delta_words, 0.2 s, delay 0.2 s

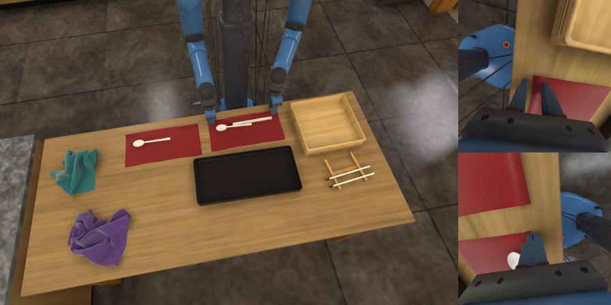R -113 1107 723, 0 100 -1, -18 1 98, 2. L 198 1104 787, 2 100 -7, 18 -7 -98, 30. Base. Camera 1121, -2 90 44, 100 2 0

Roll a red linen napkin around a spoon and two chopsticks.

R down 1 tipaway 0 open 3 L down 6 near 1 tipaway 0 B500500500
